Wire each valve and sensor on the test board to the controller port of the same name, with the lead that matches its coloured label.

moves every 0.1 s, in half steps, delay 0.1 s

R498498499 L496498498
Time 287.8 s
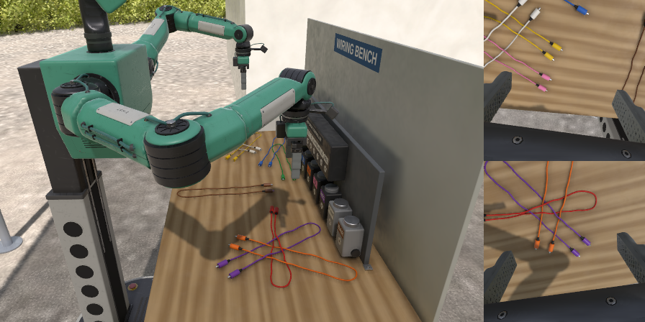C526 R531607460500600500500500400110e470564389 L500597638500600499499499400110e416529676

R496494498 L496494498
R496486498e501488503 L498484499e505482498
R498472499e501472503 L498470499e508466497
R498458499e503460503 L496458498e506456496
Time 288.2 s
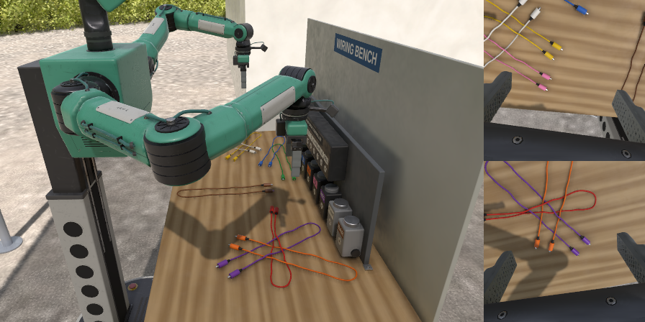C526 R531605460500600500500500400110e470563389 L501595639500600499499499400110e415528676

R496450498e503460503 L496450498e503454497
R496450498e503460503 L496448498e505454498
R498454499e503458503 L496452498e505452498
R498454499e503456503 L496454498e506452496
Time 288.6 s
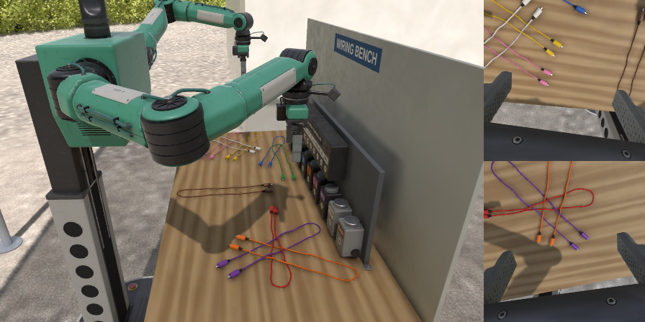C526 R530594460500600500500500400110e470554389 L500585638500600499499499400110e415519676

R498458499e501460503 L498458499e506456496
R497462497e501464503 L498462499e508460497
R497464497e501466503 L496462498e507460499
R498458499e503460503 L496456498e505454498
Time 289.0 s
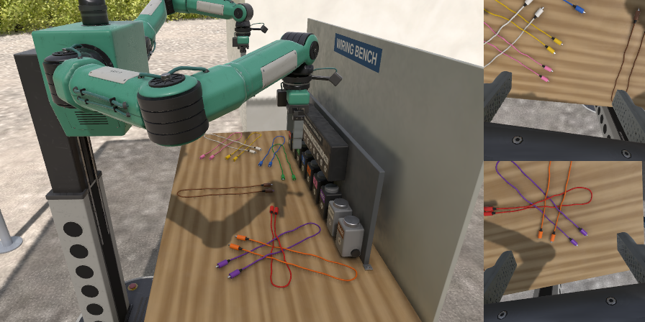C526 R531586460500600500500500400110e470545389 L501576639500600499499499400110e415510676

R498458499e503460503 L496458498e506454496
R496462498e503464503 L496462498e508458497
R496460498e501464503 L496460498e507458499
R498458499e503460503 L499458497e507454499
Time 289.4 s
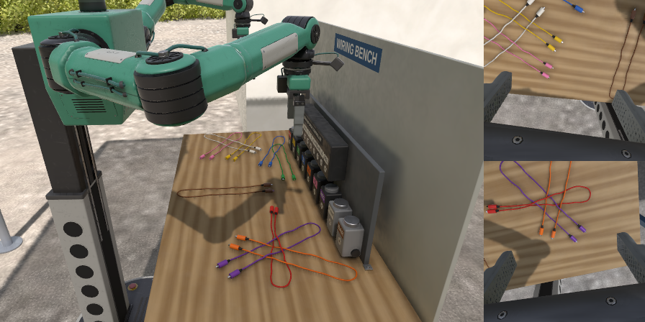C526 R530577460500600500500500400110e470536389 L500568639500600499499499400110e415501676

R496466498e501460503 L496466498e508454497
R496480498e502474501 L496478498e507468499
hold
hold
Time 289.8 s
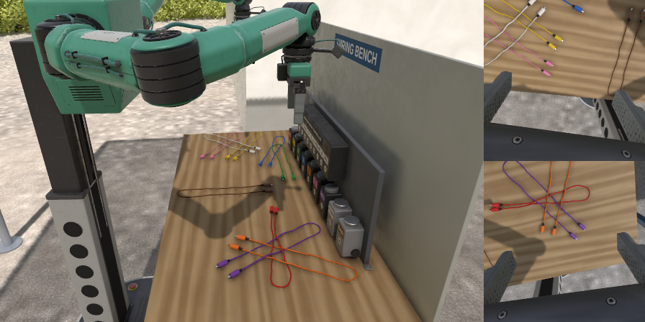C526 R530571460500600500500500400110e470528389 L500562638500600499499499400110e416493676

hold
hold
hold
B502499501
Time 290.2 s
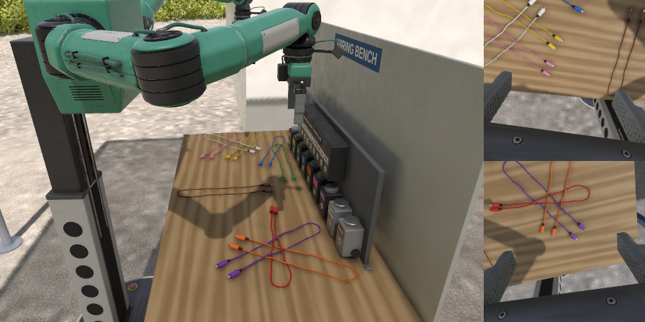C526 R531571460500600500500500400110e470528389 L501562638500600499499499400110e416493676

B510492506
B522482514
B532474520
B535472521
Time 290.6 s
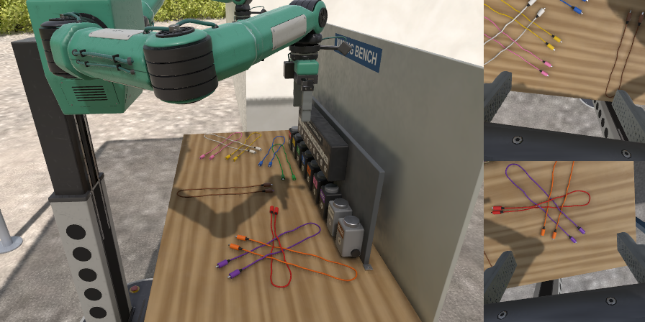C526 R537570460501600500503500400110e477528387 L502562638501600499502499400110e417493673

R507504490 B532475519
B522483513
hold
hold
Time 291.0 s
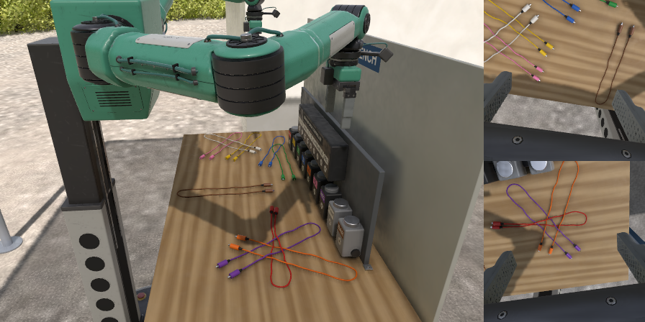C526 R556573455499600501508501400110e497528382 L512562631499600500506500400110e422493665

hold
hold
hold
hold
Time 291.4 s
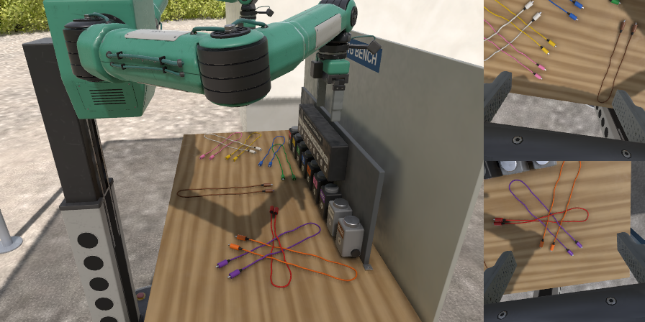C526 R551570459501600500508500400110e497528383 L507561635501600499506499400110e421494665

hold
hold
hold
hold
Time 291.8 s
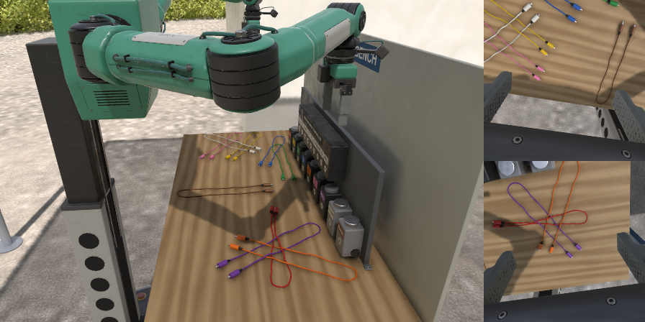C526 R553571457500600500508500400110e497528382 L510562633500600500506500400110e422493665

E496499
R504502497 E476494
E448487
E424480
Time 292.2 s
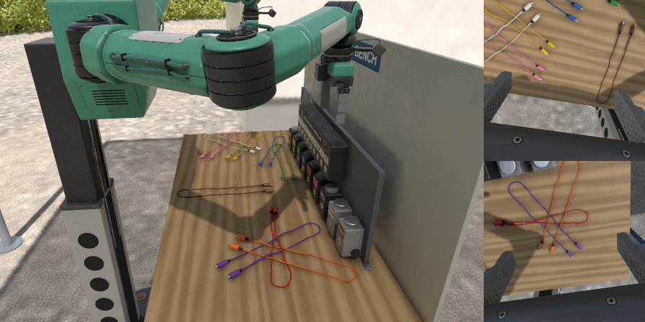C526 R553571458500600500508500400110e497528383 L509562634500600499506499400110e422493665

E419479
E437484
hold
hold
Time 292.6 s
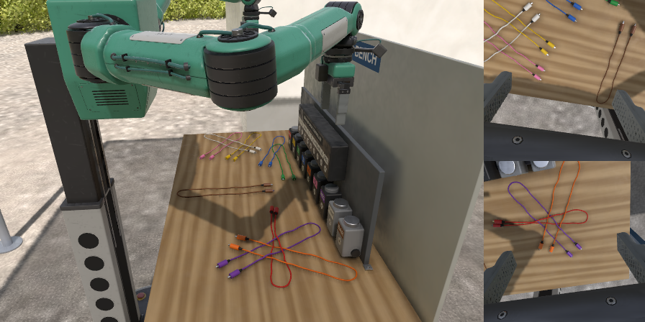C526 R553571457500600500508500400110e497528383 L509562633500600499506499400110e422493665

hold
hold
hold
hold
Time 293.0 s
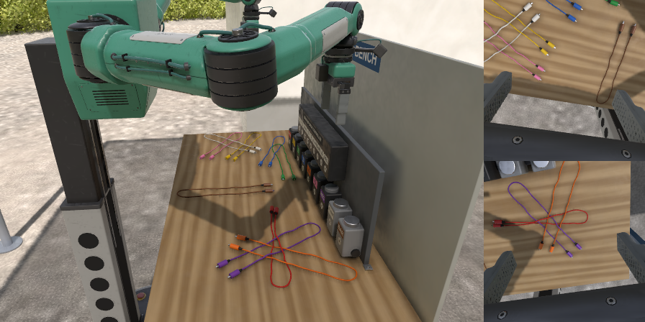C526 R553571457500600500508500400110e497528383 L509562633500600499506499400110e422493665

R494502498502502500460 L492496499500502500460
R484524497506512506460 L472484506502508502460
R470550494513526515460 L445468512504518504460
R456578493520542523460 L421460518506528506460
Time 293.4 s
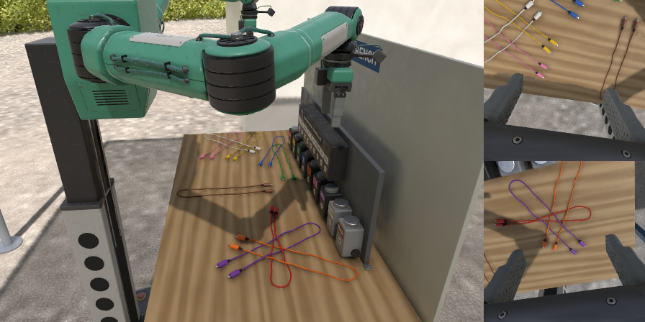C526 R551575457496600503501503400076e496530382 L506560635499600500502500400076e420495666

R452590493522552528467 L412462522506532506467e444600528
R460574493518544523500 L435476515504526504500e468606524
R472546496513532517500 L463494509504518502500e493582514
R480534499509526515500 L477502508504512502500e504562506
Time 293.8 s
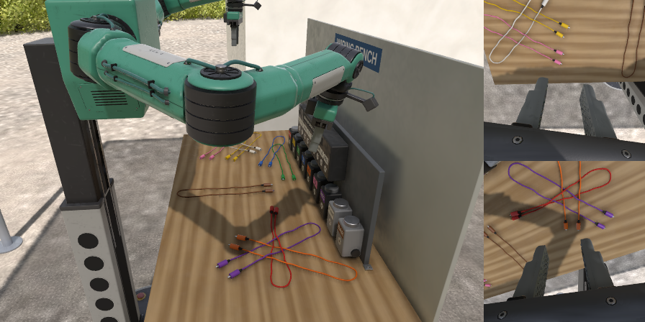C526 R542591456483596521468515407035e490539376 L491553638497600504482503402036e409515671

R482534497507526515500 L479504507502512502500
R478532496507524515500e492512495 L478502502500512502500e502552502
R476530496509524513500e483516489 L476500502502512500500e496530502
R468540496511534519500e473524482 L471512508502520500500e484532499
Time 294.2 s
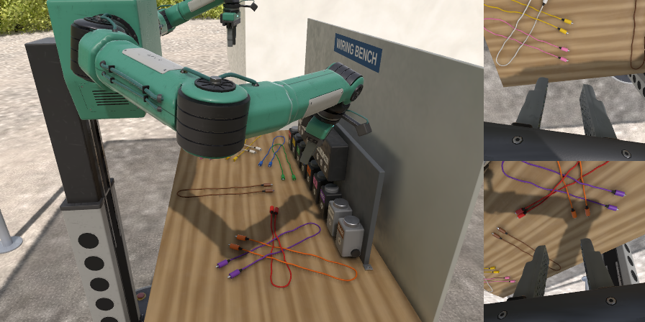C526 R539599456477592530449515415035e486543373 L488554640497600505473504404036e410532672

R458556495512550529500 L467526512500530496500e466550496
R454562495514562535500 L469544512498536494500e459560491
R456558493513564537500 L477558510498536494500e461554487
R459554491511564539500 L487570509496536494500e457542487
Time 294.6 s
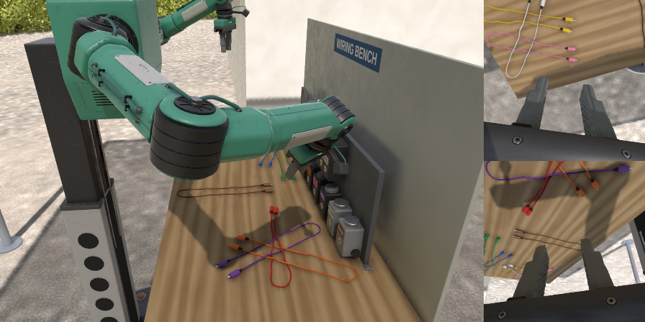C526 R530611455473583549418506443035e478548368 L482562643501600505452505412036e403544671

R463550491509562541500 L495578508494538494500e455534487
R469546490509562541500 L497580508492538493500e459536485
R473542488507562541500 L499582508492536493500e463538483
R475538484507562541500 L499584508490536493500e465538481
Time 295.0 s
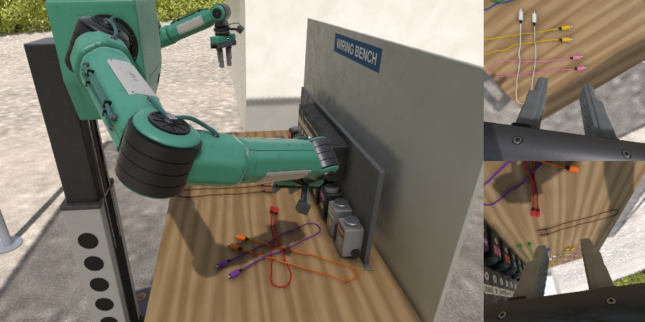C526 R523622453476571567403480487035e468552362 L481579645507600499430504429036e393553667

R477536482507560539500 L498582506490538493500e471534482
R479536478505560538500 L498584506490538493500e475528484
R484534477505560540500 L500584506490538495500e483520489
R488532473505562542500 L499582508490536495500e488510493
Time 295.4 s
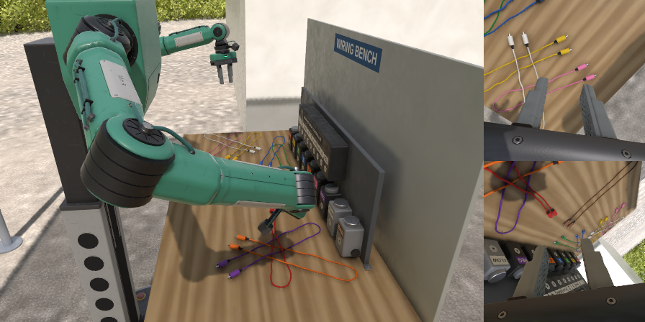C526 R519630449490562578417451528035e459553358 L481598646510599489413503451036e386561663

R490536467505566544500 L499582508490536495500e492514493
R491536459505568546500 L497582508490536497500e501520492
R493534455505570544500 L497582508490536497500e510514497
R495532456505566540500 L497584508490538499500e518504503
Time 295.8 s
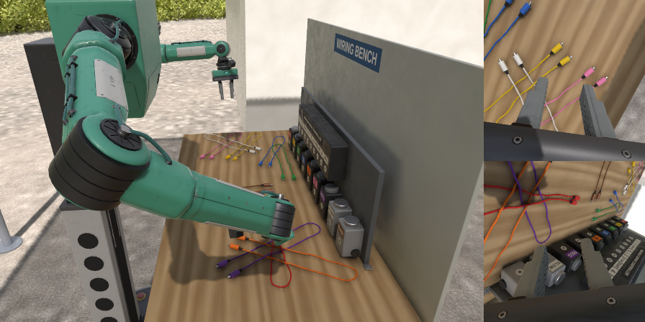C526 R518638442509559581461428557035e452551355 L482616648507598479403502476036e384565662

R495530458505558536500 L499582508490538499500e526500508
R497528456505558536500 L499582508490536499500
R500528450505562536500 L497582508490536501500
R498530442507566539500 L497582508490538501500
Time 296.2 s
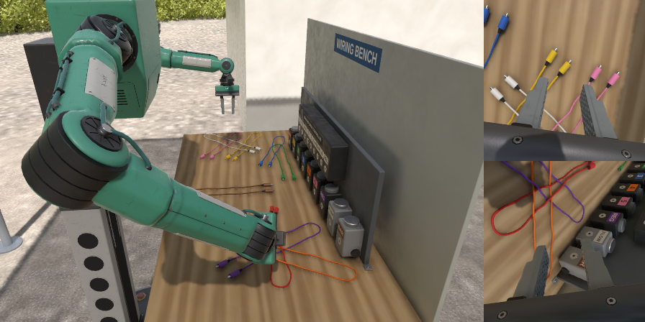C526 R517645432528561574512421560035e446549352 L482635650500595470400501504036e389565663

R497532436507572539500 L499582508490536501500
R497530432507574539500 L497584508490536503500
R495528433509572537500 L497586508492538503500
R495526435510570533500 L500592506492534503500
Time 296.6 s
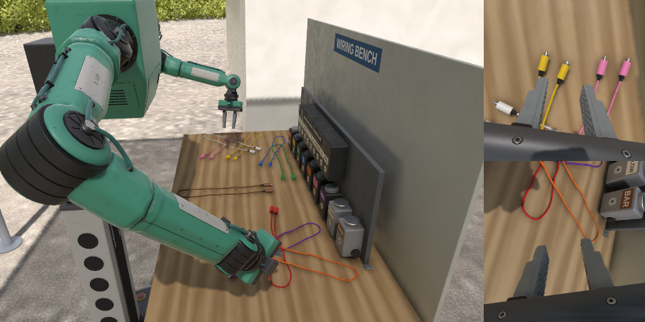C526 R517652418545568558562429535035e441546351 L482654652489593464405501532036e399572662

R496524438508570531500 L500598506494528504500
R496520440508568529500 L498586504496518502500
R496516444510566525500 L498566500500510502500
R494512449510566523500 L498538500
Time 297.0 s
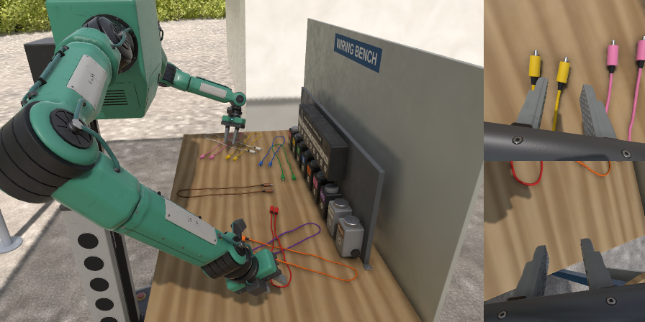C526 R517657404553576537584446490035e437545350 L482674653480590463412500548036e409585655

R495510454510568523500 L498514500
R501506460513572521500
R504502468515572519500
R509496483517574519500
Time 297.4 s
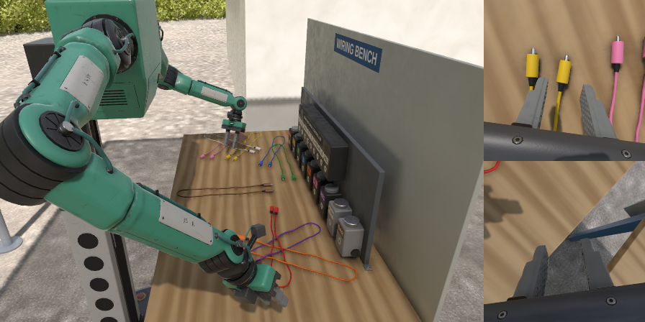C526 R517659395554583516574463443035e435546349 L482677653479591464413499549036e412588653

R514490497519574517500 L498500500
R525478516523572516500
R537466539529570516500
R541458551529560512500
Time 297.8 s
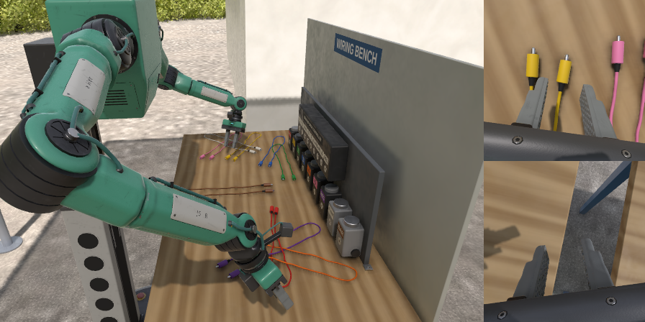C526 R521656396547588502535484408035e436549350 L482677653479591464413499549036e411588653

R536458553524544508500
R525468538516526505500
R511484517
hold
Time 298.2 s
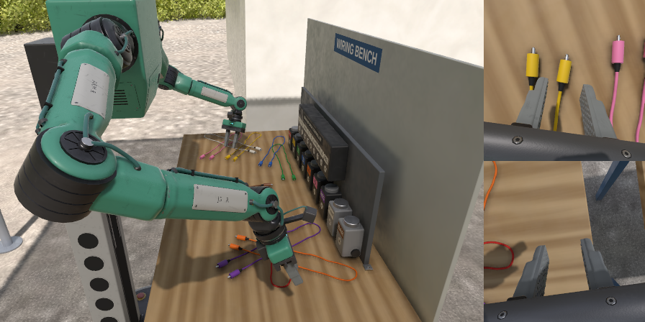C526 R528649405542591503508500400035e441554352 L482677653479591464413499549036e411588653

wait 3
R498500498
hold
hold
L498502498
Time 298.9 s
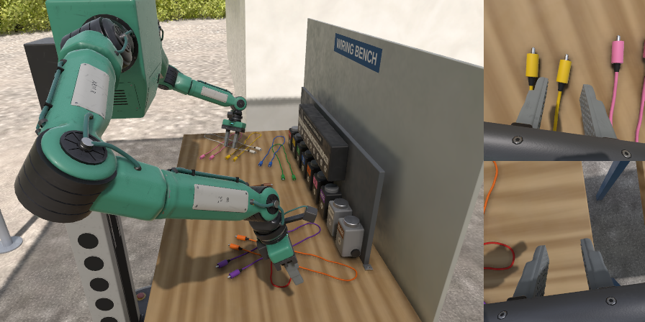C526 R528649405542591503508500400035e441554352 L482677653479591464413499549036e411588653

L495520492498502498500
L491538485
L489540483
L491534485500502500500
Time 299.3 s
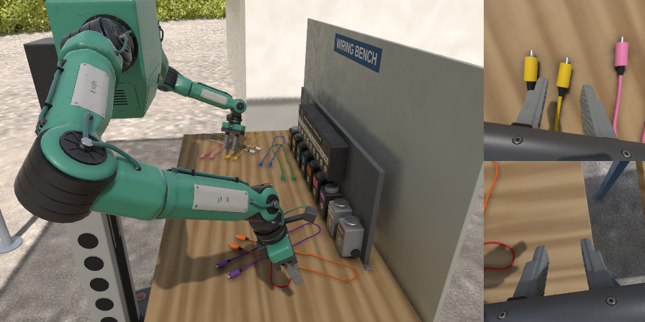C526 R528649405542591503508500400035e441554352 L481682651479591463413501550036e412591651

L493528487
L493524489500500500464
L494514494
hold
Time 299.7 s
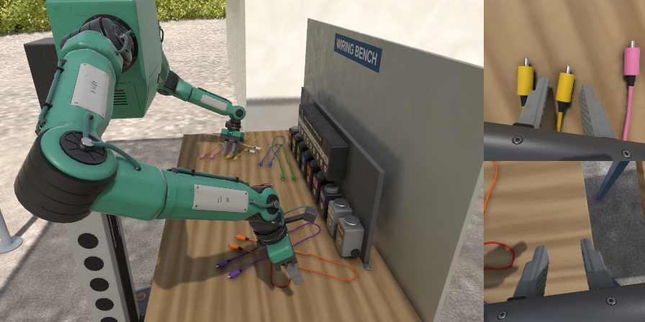C526 R528649405542591503508500400035e441554352 L480688648479590463414500550023e412594649

hold
R498498500 L500496498
L506472498500490498500
L516440499500480498500
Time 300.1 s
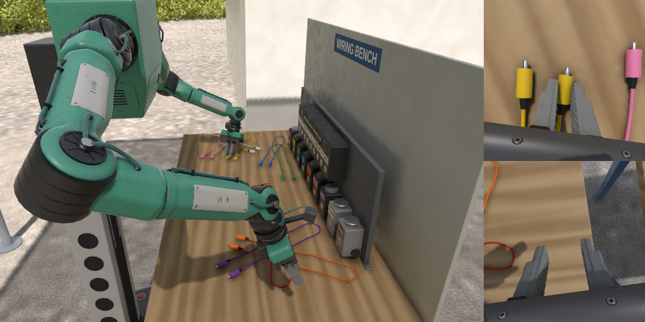C526 R528649405542591503508500400035e441554352 L480689648479590463414500550015e412594648

L522414500500472500500
L526400498500466500500
L528398496500462500500
L530398496498460500500
